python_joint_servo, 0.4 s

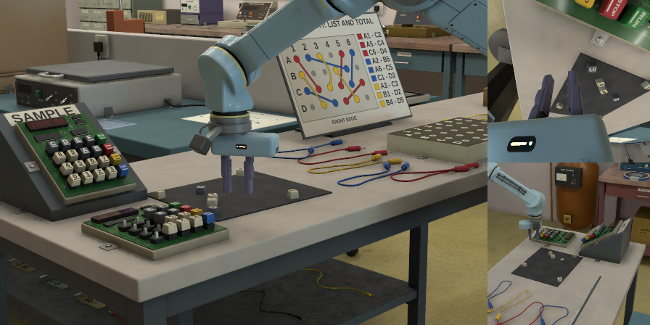R joints 18 55 -47 87 27 68 53, 475 -411 924, 1 0 -100, 51 -86 0, 24. Torso joints 543. Camera 1334 548 1259, -66 -71 -23, -73 68 -2
arm.servo_j([0.318, 0.963, -0.815, 1.513, 0.467, 1.189, 0.926])
arm.gripper.move(0.024)
torso.move(0.543)

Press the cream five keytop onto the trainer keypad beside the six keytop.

arm.servo_j([0.506, 0.839, -0.682, 1.753, 0.468, 0.937, 0.433])
